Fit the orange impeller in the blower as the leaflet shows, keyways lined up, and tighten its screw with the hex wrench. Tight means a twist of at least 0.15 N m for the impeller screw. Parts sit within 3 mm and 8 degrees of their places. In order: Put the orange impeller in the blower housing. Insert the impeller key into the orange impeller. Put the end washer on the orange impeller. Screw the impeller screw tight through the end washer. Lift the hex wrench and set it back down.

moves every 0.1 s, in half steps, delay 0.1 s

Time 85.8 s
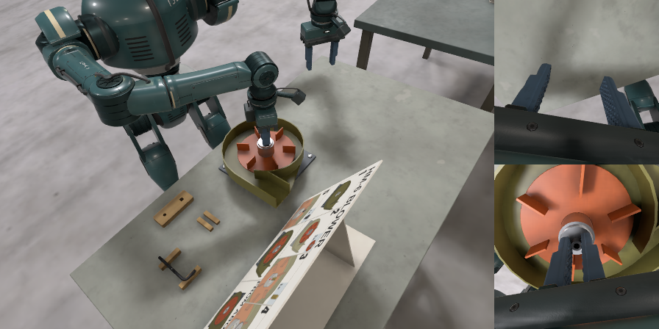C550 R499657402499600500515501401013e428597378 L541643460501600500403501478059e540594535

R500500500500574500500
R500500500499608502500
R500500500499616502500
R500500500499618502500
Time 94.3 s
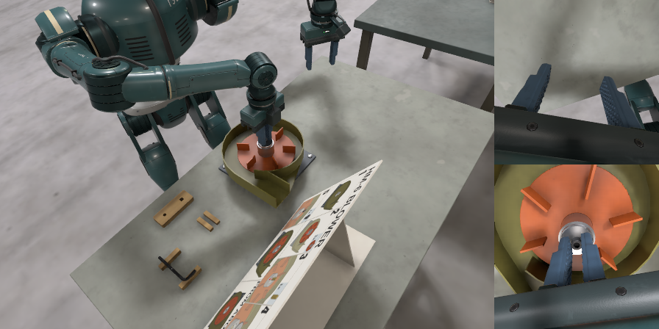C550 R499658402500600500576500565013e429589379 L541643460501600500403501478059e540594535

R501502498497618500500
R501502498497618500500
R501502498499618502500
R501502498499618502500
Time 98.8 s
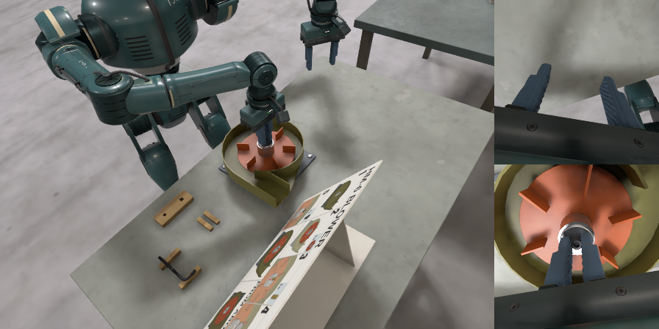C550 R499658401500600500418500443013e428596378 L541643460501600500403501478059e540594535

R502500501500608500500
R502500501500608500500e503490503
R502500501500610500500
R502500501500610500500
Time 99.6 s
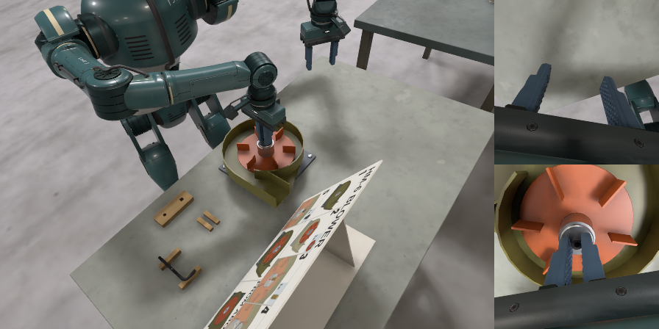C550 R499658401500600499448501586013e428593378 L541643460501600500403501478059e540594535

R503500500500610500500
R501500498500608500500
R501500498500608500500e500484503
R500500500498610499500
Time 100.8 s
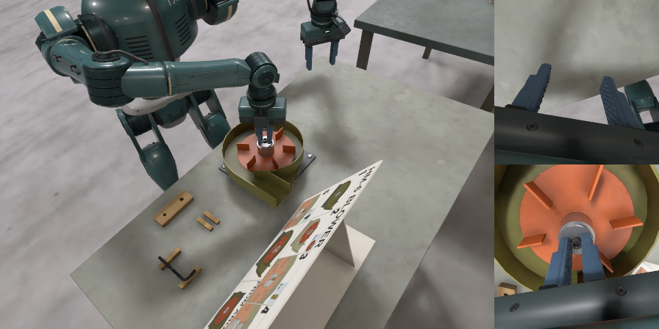C550 R499658402501600500594499466013e429586380 L541643460501600500403501478059e540594535

R500500500499600502500
R500500500500564500500
R501500498500524500500
hold
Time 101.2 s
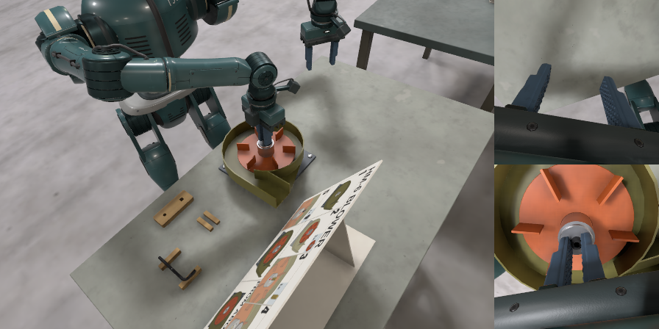C550 R499658402500600500560500420012e429584381 L541643460501600500403501478059e540594535

hold
R500500500500500500512
hold
hold
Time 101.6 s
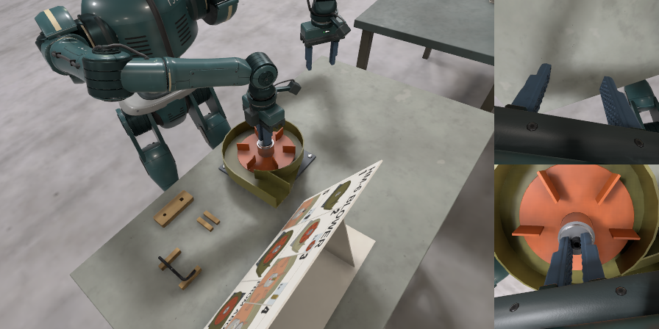C550 R499658402500600500559500419017e429584381 L541643460501600500403501478059e540594535

hold
hold
R500490500
R498480496501496498500
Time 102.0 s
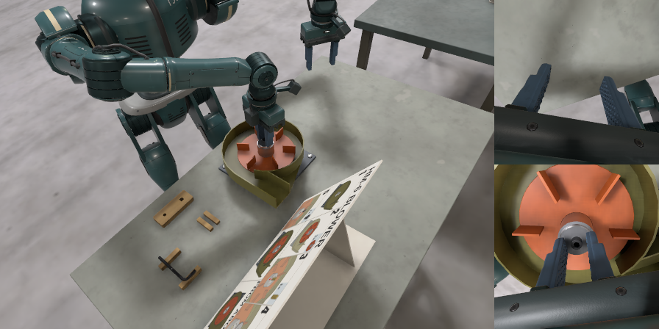C550 R499658401500600500559500419024e429584381 L541643460501600500403501478059e540594535

R485472477501486496500
R470470455504476493503
R453480428508462491500
R440492409510450488504
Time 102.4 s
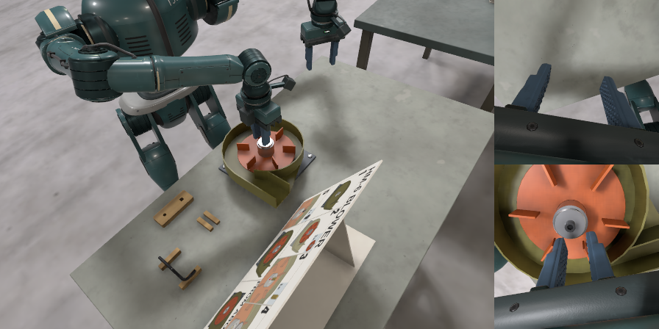C550 R495651395504600502569499428027e419582373 L541643460500600500403500478059e540594535

R433500401509444486500
R435500403507444485500
R435500403507444482500
R435500403505446481500
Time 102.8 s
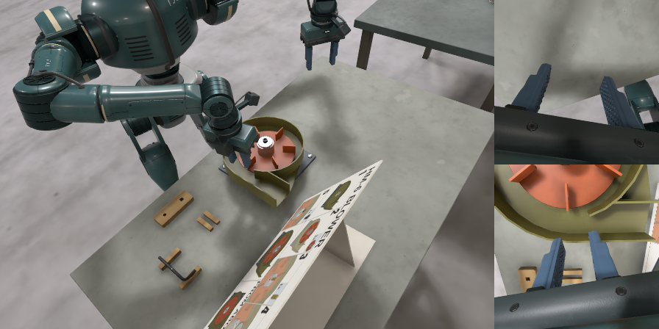C550 R480651373512599511592493462030e396587361 L541643460500600500403500478059e540594535

R435500403504446480500
R433502401502446478500
R435506403502446478500
R435510403502444478500
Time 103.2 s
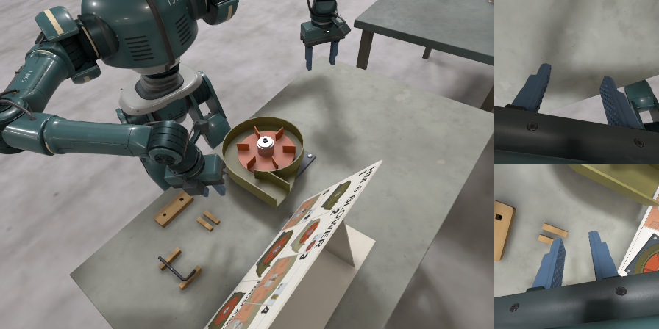C550 R465651352521596520598479500030e380594358 L541643460500600500403500478059e540594535

R435516403497444475500
R438524405496448471500
R438530405496448471500
R438536408494448472500
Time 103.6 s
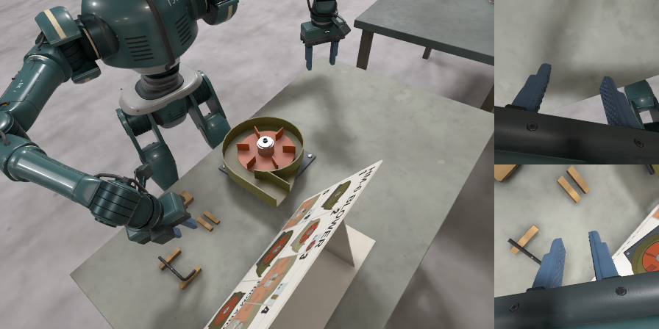C550 R451655330529591529584461538030e374602358 L541643460501600500403500478059e540594535

R451540424495454475500
R461542437494462479500
R479534465496476486500
R498526493
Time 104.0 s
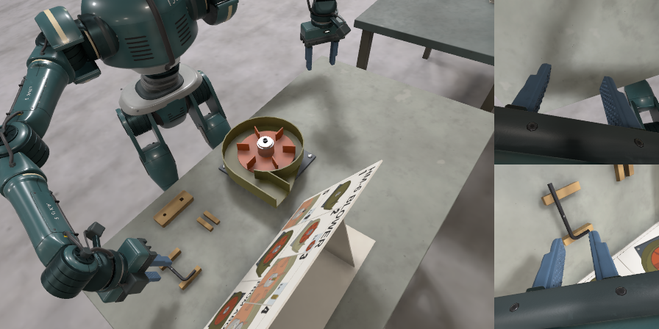C550 R440664315534587536560450562030e383608359 L541643460501600500403501478059e540594535

R506514505
R505506504
hold
R501500498500498500500
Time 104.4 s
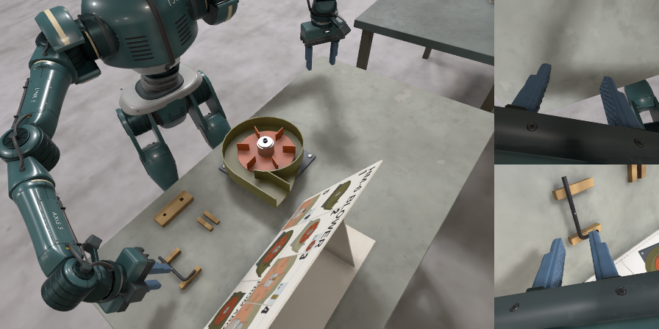C550 R441667315534586537559450564030e383609359 L541643460501600500403501478059e540594535

hold
hold
R503508505500500500496
R507518511499498502488
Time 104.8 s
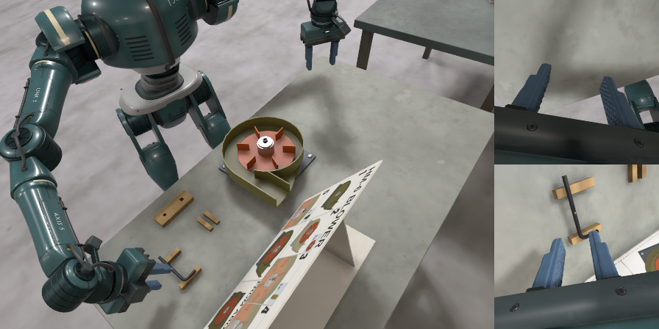C550 R441667315534586537558450564029e384610359 L541643460501600500403501478059e540594535

R512532517499496502500
R515538520500496500500
R515538520
R511532515
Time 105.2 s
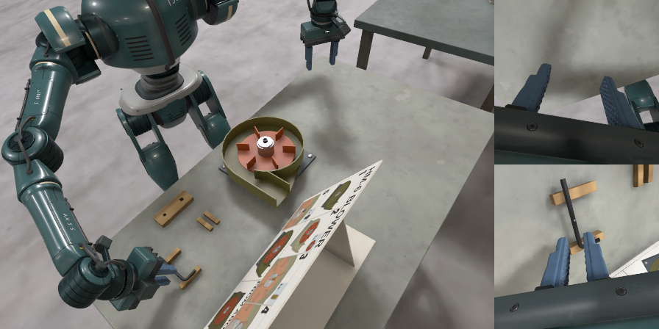C550 R443673319533587538557450566018e384612359 L541643460501600500403501478059e540594535

R508524512
R505514507
R503506503
hold
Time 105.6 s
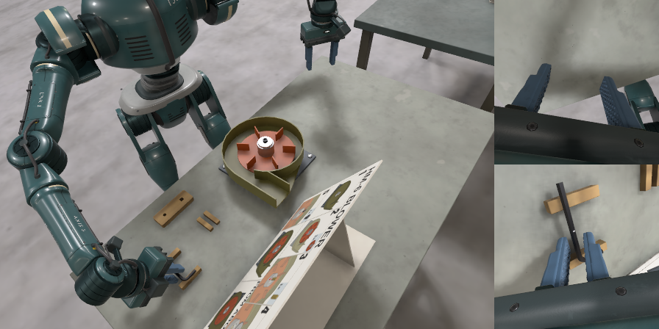C550 R445678321533587538557450566018e384615360 L541643460501600500403501478059e540594535

hold
R498500499500500500482
hold
hold
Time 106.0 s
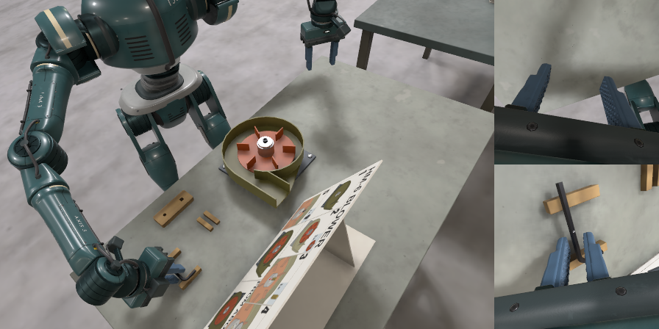C550 R445678321533587538557450566010e384615360 L541643460501600500403501478059e540594535

hold
hold
hold
R500490500
R502478501498498499500
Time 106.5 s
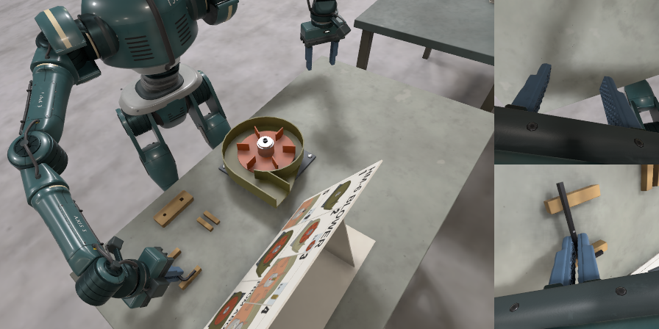C550 R445678321533587538557450566005e384615360 L541643460501600500403500478059e540594535

R508458512494488492500
R518442525486476483500e452468492
R533430542474460468500
R544428557467446458500
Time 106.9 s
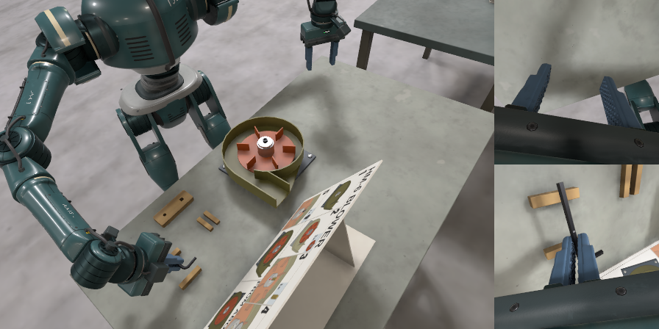C550 R449666326538586534537453580005e374609359 L541643460500600500403500478059e540594535

R550424565461440453500
R552426566461440453500
R554430570462438451500
R555438571461438453500
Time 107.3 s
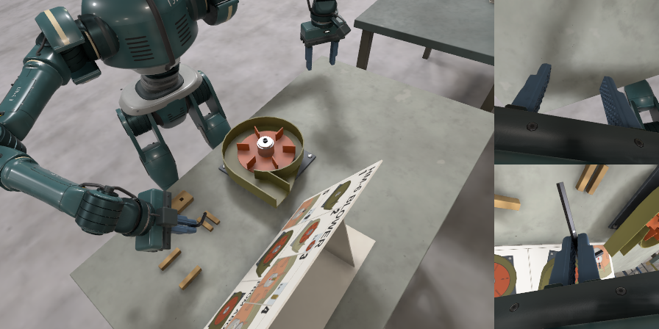C550 R461650341553580529482477596005e365607359 L541643460500600500403500478059e540594535

R554450573456442456500
R556464574452446458500
R559474577445448460500
R560482578439450461500e511504499
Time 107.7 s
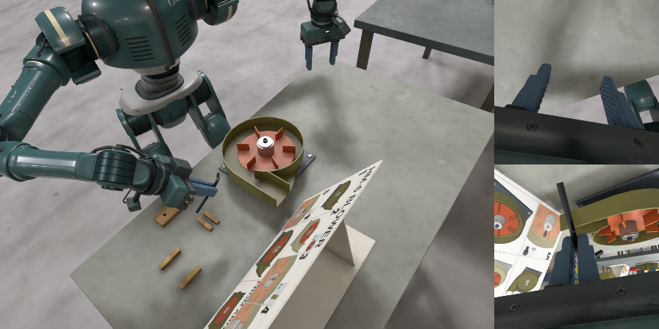C550 R473642357565572525443523579005e365609359 L541643460501600500403501478059e540594535

R561492581439452461500e517504498
R562496582439454461500e524514499
R562498585439454461500e534520499
R561498583441454462500e541520500
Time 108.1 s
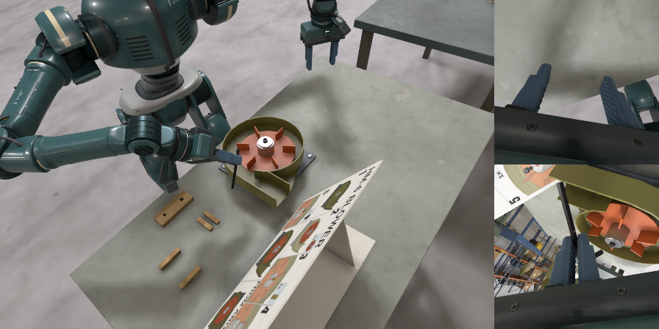C550 R486640372575563519435565540005e368610359 L541643460501600500403501478059e540594535

R558502581442456463500e546518501
R553506577447460467500
R542514563468476479500
R532522547
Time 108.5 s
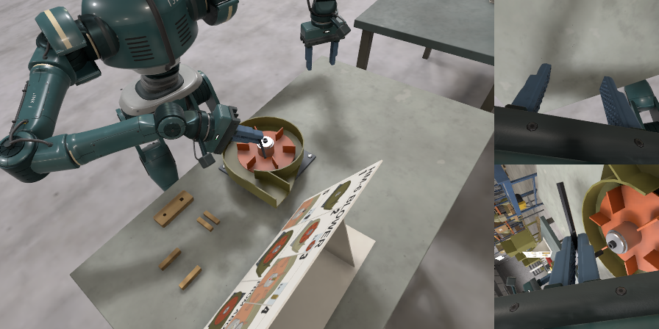C550 R499642391584550520451586488005e380615360 L541643460501600500403501478059e540594535

R520522529
R512516517500500500500
R506508508
hold
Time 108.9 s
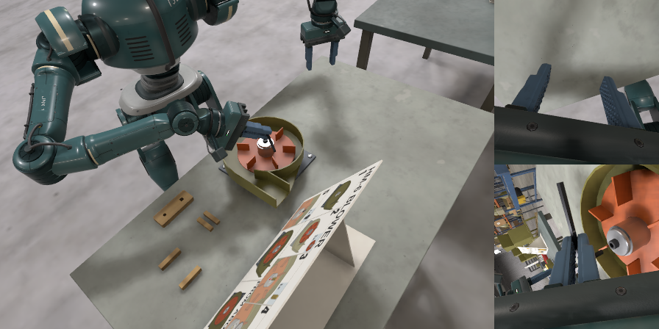C550 R502645396584550521452587488005e384619361 L541643460501600500403501478059e540594535

R500500500
hold
R498502499
R495510496500506500500
R494518492500512500500
R497514495500510500500
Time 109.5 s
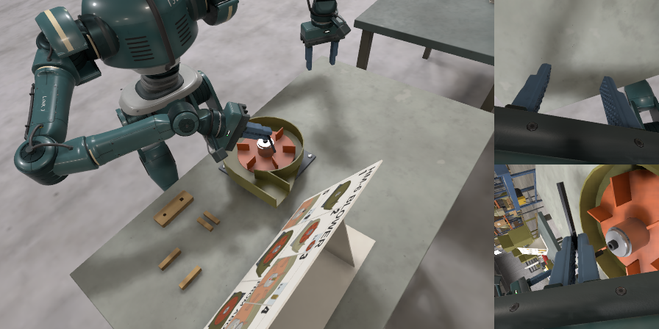C550 R502647395585550518451586489005e383621361 L541643460501600500403500478059e540594535

hold
R500500500
hold
hold
R500504500
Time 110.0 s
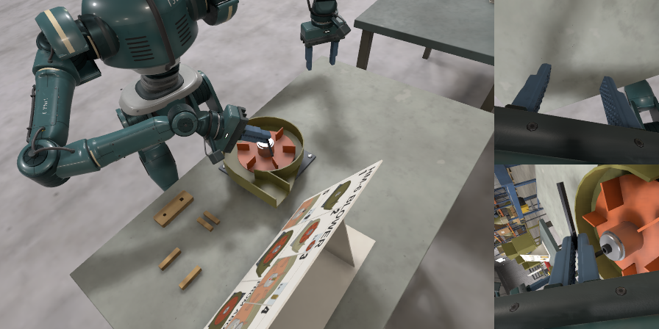C550 R501648395585550515451586491005e383622362 L541643460501600500403501478059e540594535

R500508500501498498500
R500510500
R500510500
R500512500
